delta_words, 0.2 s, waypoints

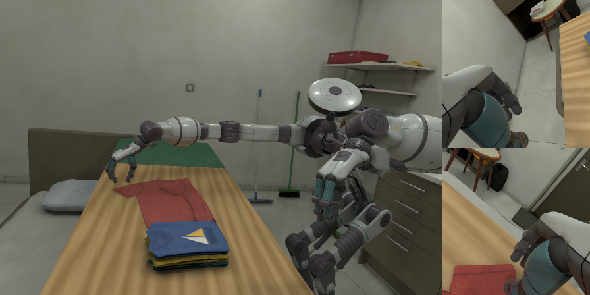R -396 495 1305, -2 100 -1, -93 -2 -37, 33, tips 21 31 153, 30 84 154, 6 84 155. L 311 303 714, 5 99 -14, 74 6 67, 32, tips 21 -32 153, 30 -85 155, 6 -85 154. Base. Camera 551, 3 22 97, 99 -11 0

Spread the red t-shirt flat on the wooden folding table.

R down 1t500500500i500500500m500501500 L right 13 down 18 away 4 tipaway 2 cw 1 close 1t500500500i500500500m500499500 B500500500
